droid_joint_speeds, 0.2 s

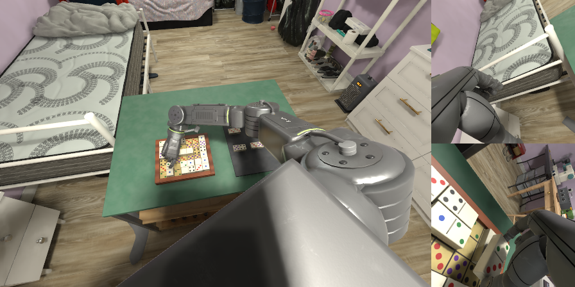R joints 52 29 -74 69 104 -71 -125, 485 -75 792, 22 30 -93, -80 59 0, 37, tips 13 6 104, 12 74 105, 6 38 53, -9 36 47, -18 35 43. L joints -55 89 75 126 80 -76 36, 434 365 1134, 0 0 -100, -100 0 0, 81, tips 13 10 103, 18 -89 104, 3 -90 105, -11 -90 102, -24 -88 86. Torso joints 760. Base. Head -35 57. Camera 111 -39 1417, 45 -31 -84, -57 -82 0

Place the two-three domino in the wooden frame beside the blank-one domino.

[0.29, -0.49, -0.54, -0.50, 0.33, -0.05, -0.47, 0.73, 0.000, 0.000, 0.000, 0.000, 0.000, 0.000, 0.000, 0.000, 0.000, 0.000, 0.000, 0.000, 0.000, 0.000, 0.000, 0.01, 0.00, 0.01, 0.00, 0.01, -0.01, 0.00, 0.00, 0.000, 0.000, 0.000, 0.000, 0.000, 0.000, 0.000, 0.000, 0.000, 0.000, 0.000, 0.000, 0.000, 0.000, 0.000, -0.003, 0.000, 0.000, 0.00, 0.00, 0.00]
